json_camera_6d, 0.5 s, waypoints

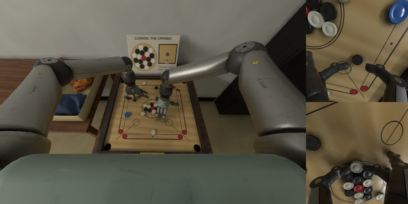R 69 61 758, -3 60 80, -26 77 -59, 26, tips 0 -23 129, 23 78 144, 0 21 130, -23 78 145. L -144 -28 794, -1 53 85, -97 21 -14, 36, tips 0 28 129, 23 -102 129, 0 -26 130, -23 -102 130. Base. Head 0 57. Camera 677, 0 -54 -84
{"right": {"position": [0.069, 0.061, 0.758], "rotation": [0.964, 0.226, -0.140, -0.265, 0.765, -0.587], "gripper": 0.026, "thumb": [0.000, -0.023, 0.129], "index": [0.023, 0.078, 0.144], "middle": [0.000, 0.021, 0.130], "ring": [-0.023, 0.078, 0.145]}, "left": {"position": [-0.144, -0.028, 0.794], "rotation": [0.250, 0.819, -0.516, -0.968, 0.208, -0.138], "gripper": 0.036, "thumb": [0.000, 0.028, 0.129], "index": [0.023, -0.102, 0.129], "middle": [0.000, -0.026, 0.130], "ring": [-0.023, -0.102, 0.130]}, "base": [0.000, 0.000, 0.000], "head": [0.000, 0.995]}

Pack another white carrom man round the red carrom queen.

{"right": {"position": [0.092, 0.069, 0.758], "rotation": [0.964, 0.227, -0.141, -0.266, 0.796, -0.543], "gripper": 0.020, "thumb": [0.000, -0.019, 0.129], "index": [0.023, 0.103, 0.128], "middle": [0.000, 0.019, 0.131], "ring": [-0.023, 0.103, 0.129]}, "left": {"position": [-0.143, -0.021, 0.806], "rotation": [0.250, 0.819, -0.517, -0.968, 0.208, -0.138], "gripper": 0.036, "thumb": [0.000, 0.028, 0.129], "index": [0.023, -0.102, 0.130], "middle": [0.000, -0.026, 0.130], "ring": [-0.023, -0.102, 0.130]}, "base": [0.000, 0.000, 0.000], "head": [0.001, 0.995]}
